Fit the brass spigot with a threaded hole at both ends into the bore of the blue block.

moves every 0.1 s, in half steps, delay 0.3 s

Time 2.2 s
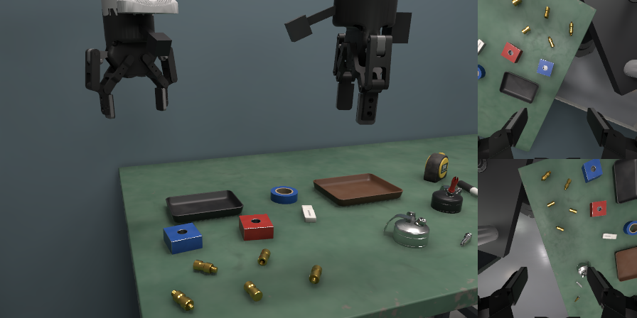C518 R540530382499600501495499600086e553448304 L460536411501600500427501432085e399449360

hold
L511508492502504502500
L526520480506510501500
L544536464511516502500
L558546455515522503500
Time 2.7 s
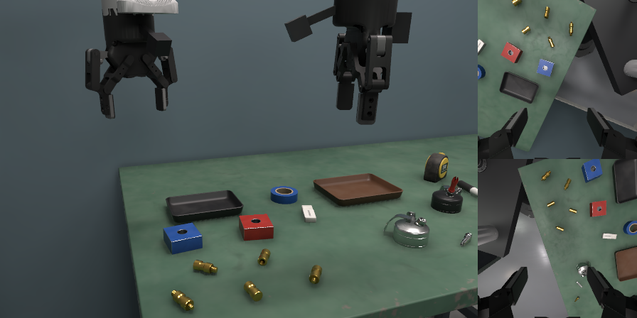C518 R540530382499600501495499600086e553448304 L460536411501600500426501432085e399449360

L569554449517528505500
L569556451519530504500
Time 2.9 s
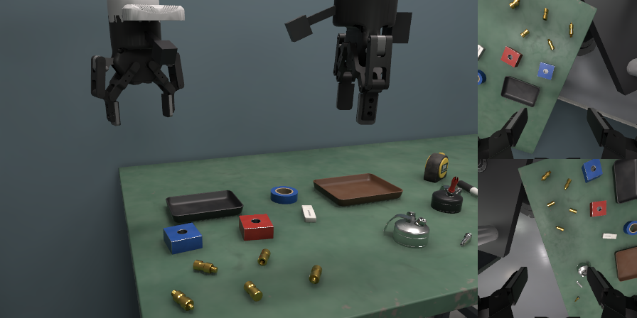C518 R540530382499600501495499600085e553448304 L465540407500600504422503437085e401449359

L568556453519530504500
L567554457519532504500
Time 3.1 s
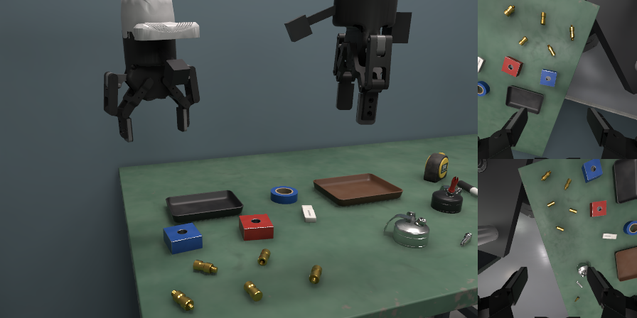C518 R540530382499600501495499600085e553448304 L471544403500600508418504443085e402449359

L562554464519532504500
L559552469521530504460
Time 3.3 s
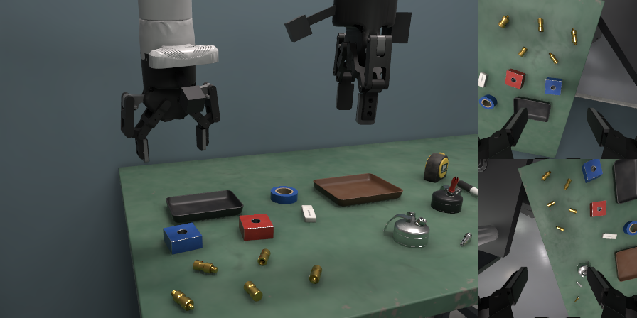C518 R540530382499600501495499600085e553448304 L480552397499599517410507456085e409451360

L556550474521530504460
L553548479519532504460
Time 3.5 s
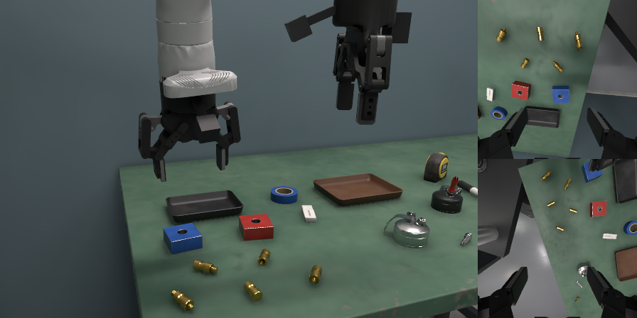C518 R540530382499600501495499600085e553448304 L487558393499597524406507468085e415452361

L549544488519532502500
L545544492519530502500
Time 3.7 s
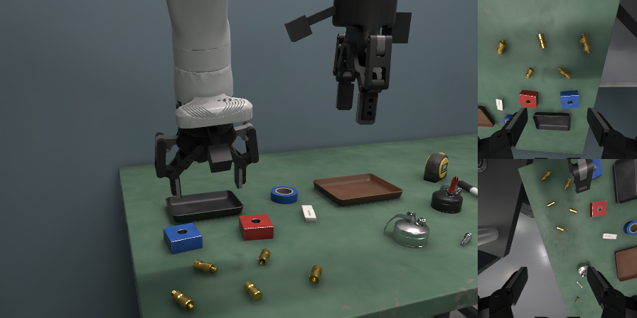C518 R540530382499600501495499600085e553448304 L493564390501595531402508479085e421454361

L540542498519530504462
L537540502519532504500
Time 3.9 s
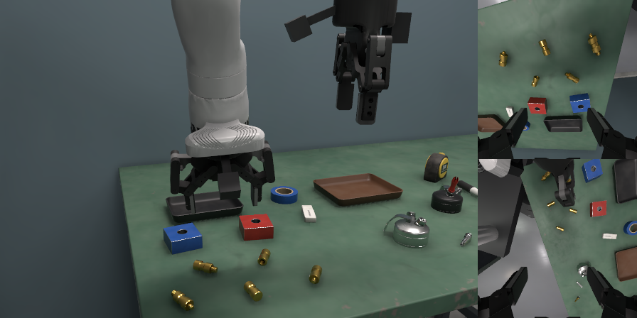C518 R540530382499600501495499600085e553448304 L498568388503593538401507492078e427456361

L532534508519530502500
L527530511517526503500
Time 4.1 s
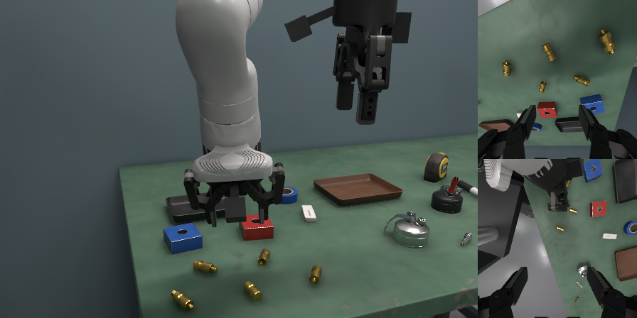C518 R540530382499600501495499600085e553448304 L503573388506590543400505503050e432459361

L520524510513520503500
L512516510511514502500
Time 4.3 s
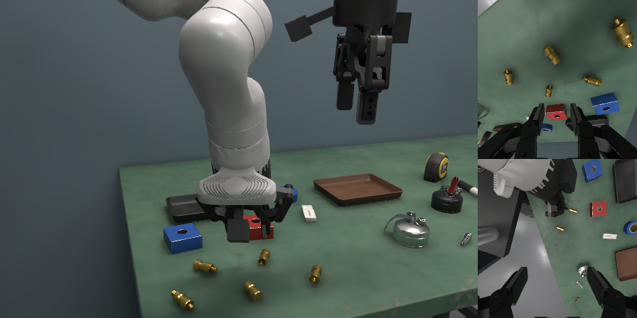C518 R540530382499600501495499600085e553448304 L507577389510587549401503515040e436460360

L508510507506510501500
hold
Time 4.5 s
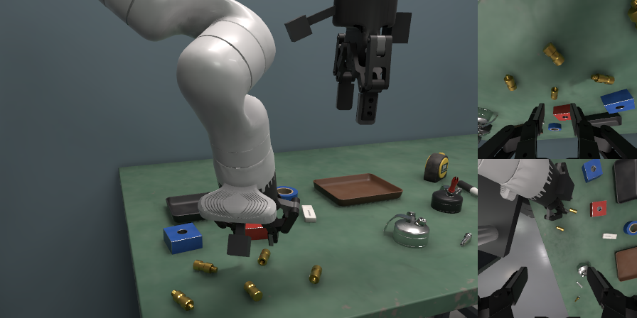C518 R540530382499600501495499600085e553448304 L509579390512585551402501521040e438461360

hold
hold
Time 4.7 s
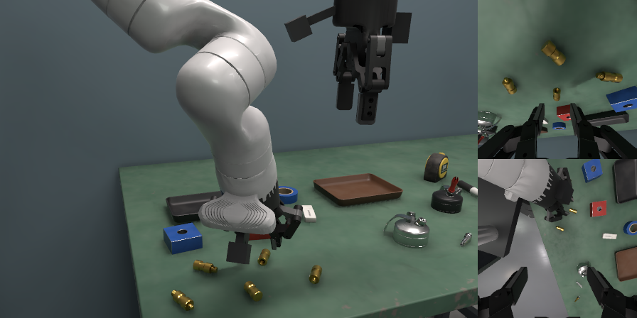C518 R540530382499600501495499600085e553448304 L510581390515583553404500527040e441462359

L500502502
L499516506
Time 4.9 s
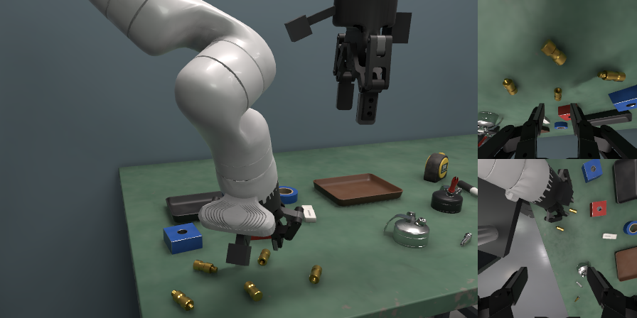C518 R540530382499600501495499600085e553448304 L510581391515583554404500527040e441462359

L500534510502500498500
L500538510
L503530505
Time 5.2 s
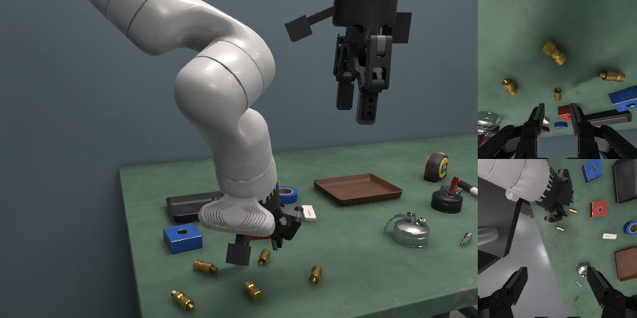C518 R540530382499600501495499600085e553448304 L510582391515583554404500527040e441463360

L503520505
L501516504
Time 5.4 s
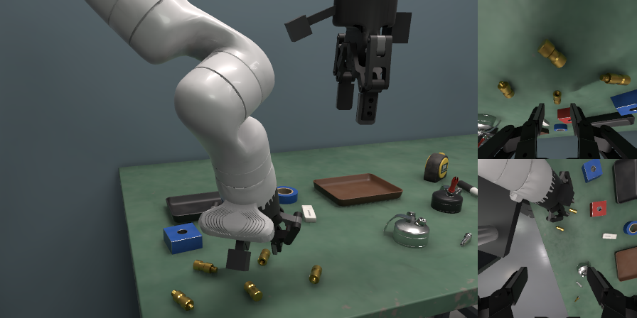C518 R540530382499600501495499600085e553448304 L510586392515583554404500527040e444465360

L500508502
L500502500
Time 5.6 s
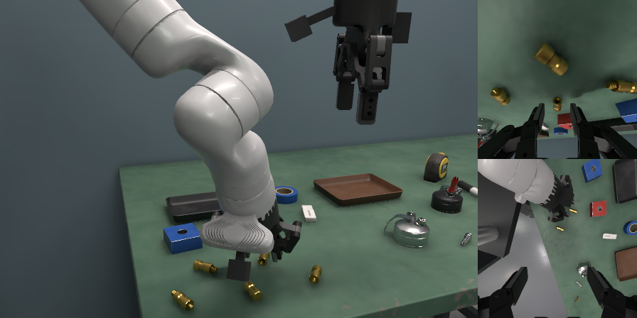C518 R540530382499600501495499600085e553448304 L510588393516583554404501527040e445465360

hold
L500498500500500500460
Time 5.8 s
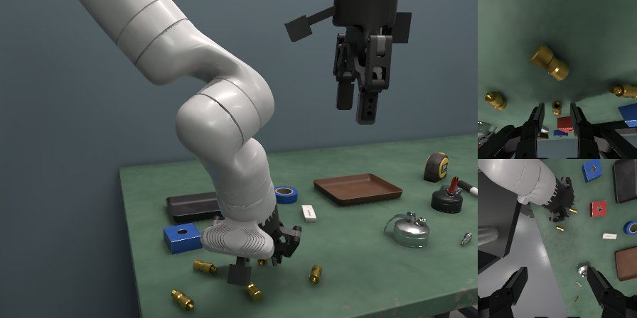C518 R540530382499600501495499600085e553448304 L510590393516583554404500527040e446466360

hold
hold
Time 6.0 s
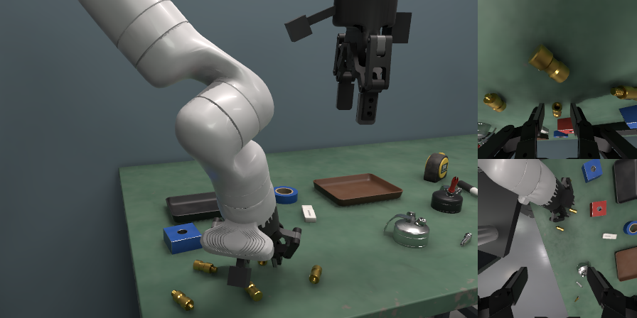C518 R540530382499600501495499600085e553448304 L510590393516583554404501527040e446466360

hold
hold
hold
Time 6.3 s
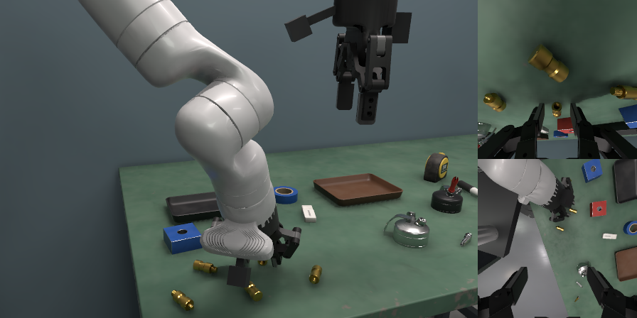C518 R540530382499600501495499600085e553448304 L510590393516583554404500527040e446466361

L500498500
L500488500498498498500
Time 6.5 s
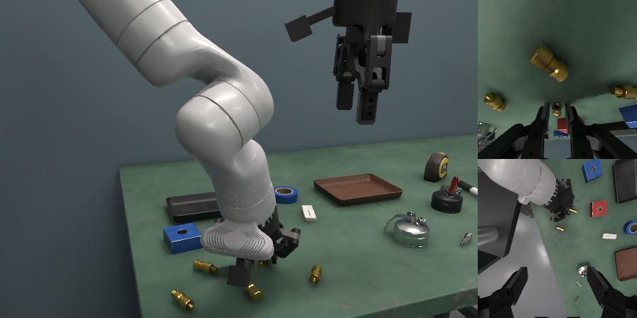C518 R540530382499600501495499600085e553448304 L510590393516583554404501527015e446466361

L498474500495496497500
L495468503487490495500
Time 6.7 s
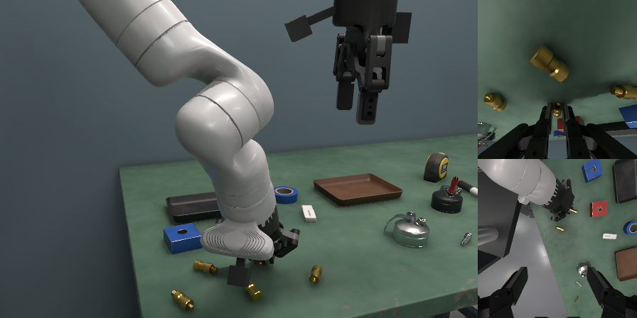C518 R540530382499600501495499600085e553448304 L510590393516583554404501527015e446466361

L493470506478486492500
L491466508473482489500
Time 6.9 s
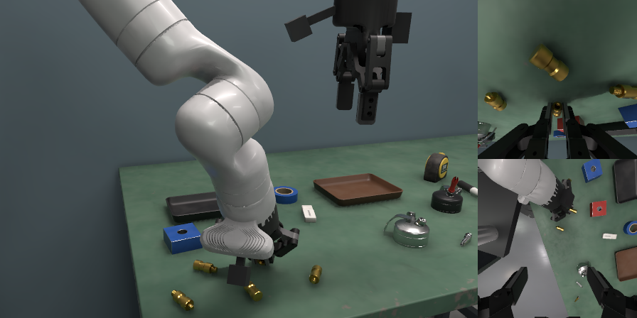C518 R540530382499600501495499600085e553448304 L510589393516583554404501527015e445466361

L486466509471480488500
L482470512470480486500
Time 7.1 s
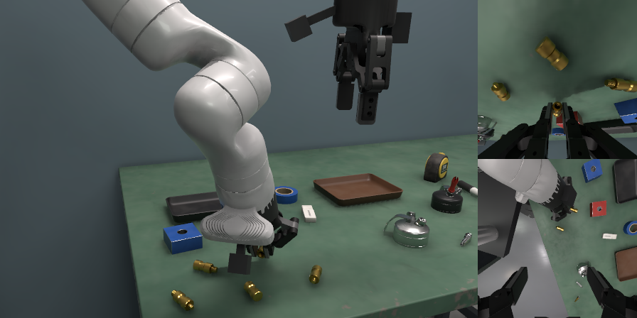C518 R540530382499600501495499600085e553448304 L510586393516585551403504523015e441464362

L478472513468480486500
L476476513468480486500
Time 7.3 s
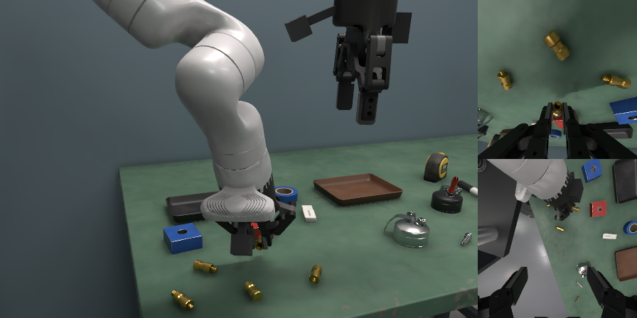C518 R540530382499600501495499600085e553448303 L509582394516589544402510516015e436461365

L475478516468480486500
L471482516468480486500
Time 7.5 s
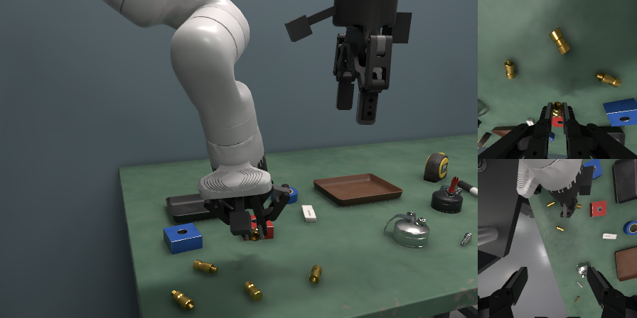C518 R540530382499600501495499600085e553448303 L507579395518592535402516507015e429459368

L469482517468478486500
L467486517468480486500
